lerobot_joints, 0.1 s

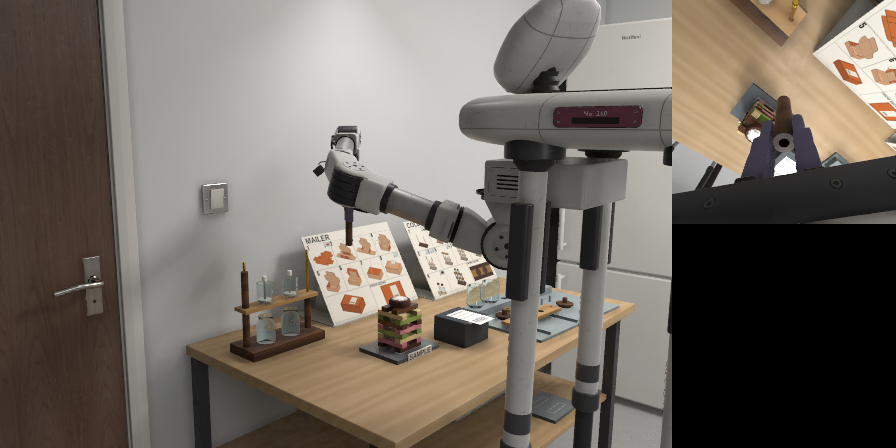R joints -32 107 79 79 75 103 77, 794 -102 1143, 0 -1 -100, 79 -62 0, 18. Torso joints 682. Base. Camera -401 1156 1419, 69 -70 -17, -71 -70 -1
{"j1.pos": -31.5, "j2.pos": 106.9, "j3.pos": 79.0, "j4.pos": 79.4, "j5.pos": 74.5, "j6.pos": 103.1, "j7.pos": 76.9, "grip.pos": 16, "t1.pos": 682.2, "forward.pos": 0.0, "left.pos": 0.0, "turn_left.pos": 0.0}

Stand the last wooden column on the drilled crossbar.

{"j1.pos": -31.6, "j2.pos": 107.8, "j3.pos": 79.4, "j4.pos": 71.1, "j5.pos": 75.8, "j6.pos": 105.2, "j7.pos": 85.1, "grip.pos": 0, "t1.pos": 682.1, "forward.pos": 0.0, "left.pos": 0.0, "turn_left.pos": 0.0}
